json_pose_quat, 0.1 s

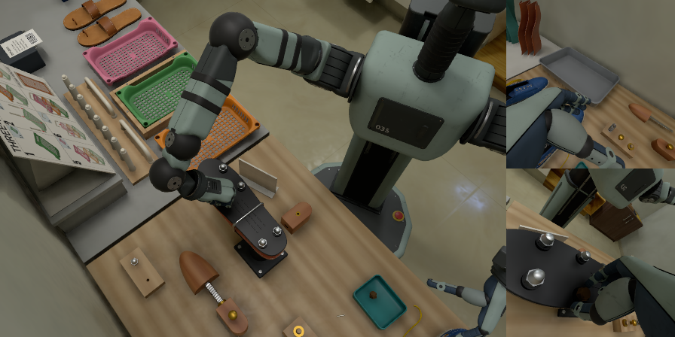R 441 -319 185, 1 -1 -100, -54 84 -1, 16, tips 13 19 104, 13 58 105, 6 37 56, -8 34 51. L 530 155 355, 24 -75 -61, -78 -52 33, 81, tips 13 10 103, 18 -89 104, 3 -89 105, -11 -90 102. Base. Camera 775 -75 1093, -43 -21 -88, -43 90 0
{"right": {"position": [0.441, -0.319, 0.185], "rotation": [0.003, -0.283, 0.959, -0.007], "gripper": 0.016, "thumb": [0.013, 0.019, 0.104], "index": [0.013, 0.058, 0.105], "middle": [0.006, 0.037, 0.056], "ring": [-0.008, 0.034, 0.051]}, "left": {"position": [0.530, 0.155, 0.355], "rotation": [0.330, 0.823, -0.359, 0.292], "gripper": 0.081, "thumb": [0.013, 0.010, 0.103], "index": [0.018, -0.089, 0.104], "middle": [0.003, -0.089, 0.105], "ring": [-0.011, -0.090, 0.102]}, "base": [0.000, 0.000, 0.000]}

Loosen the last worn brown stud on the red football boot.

{"right": {"position": [0.440, -0.321, 0.185], "rotation": [0.000, -0.034, 0.999, -0.003], "thumb": [0.013, 0.018, 0.104], "middle": [0.005, 0.037, 0.061], "ring": [-0.008, 0.034, 0.054]}, "left": {"position": [0.529, 0.155, 0.356], "rotation": [0.329, 0.823, -0.359, 0.291]}}
